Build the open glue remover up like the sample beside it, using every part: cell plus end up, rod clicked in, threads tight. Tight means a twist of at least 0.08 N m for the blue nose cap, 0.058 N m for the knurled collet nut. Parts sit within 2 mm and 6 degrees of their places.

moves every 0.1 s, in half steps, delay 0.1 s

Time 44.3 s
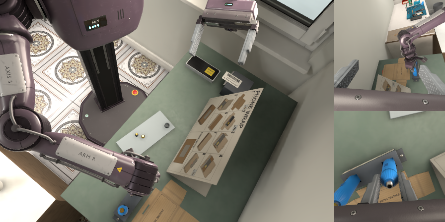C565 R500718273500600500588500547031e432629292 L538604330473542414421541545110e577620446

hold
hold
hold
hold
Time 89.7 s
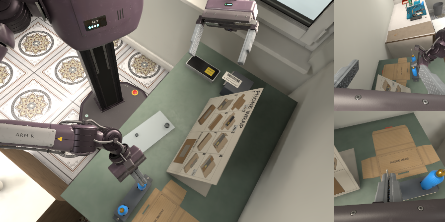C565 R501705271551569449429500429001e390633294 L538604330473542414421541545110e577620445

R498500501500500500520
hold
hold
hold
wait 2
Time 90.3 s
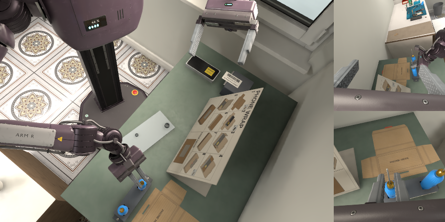C565 R501705271551569449429500429021e390633294 L538604330473542414421541545110e577620445

R500498502501494502500
R500502502505480512500
R498504501512466519500
R499504504515452522500
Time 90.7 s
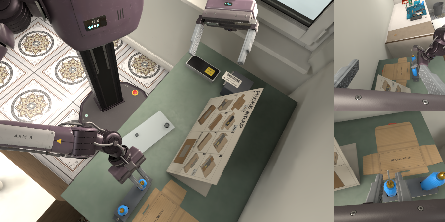C565 R501705272552572454434499425021e390632294 L537604330473542414421541545110e577620445

R499502504516444525500
R497500505513442530500
R497500505508440533500
R497502505506438534500
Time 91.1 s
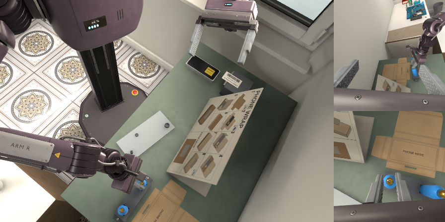C565 R501706272547587486475498403021e394627291 L537604330473542414421541545110e577620445

R497502505503438536500
R495500505499436537500
R495500503495434536500
R494500500487432536500
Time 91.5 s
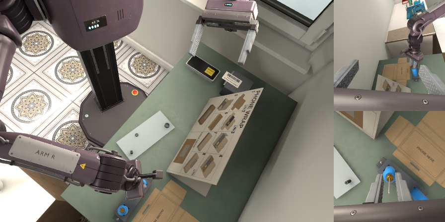C565 R500707273524597505524499403021e412620287 L538604330473542414421541545110e577620445

R494500500484438531500
R496504501488454524500e571476514
R496510501492472515500e555480510
R496518499496488507500e532490510
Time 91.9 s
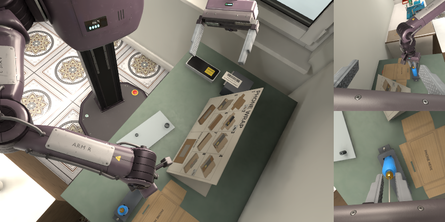C565 R500708273502600501561500420021e430614289 L538604330473542414421541545110e577620445

R496520501500496502487e517504506
R496514501e509506504
hold
hold
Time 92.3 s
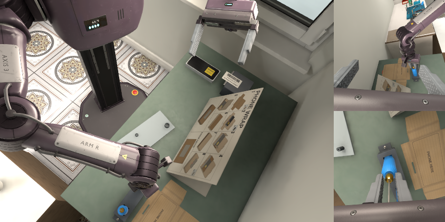C565 R500711272500600500563500423015e434613290 L538604330473542414421541545110e577620446

R497498503
hold
R498498501500518500500
R498498501500564498500
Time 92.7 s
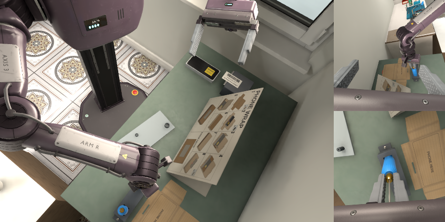C565 R500711273500600500563500423013e434613290 L538604330473542414421541545110e577620446

R498498501500600498500
R496498501500612500500e504510501
R498498500500614500500e512496501
R498498501500614500500
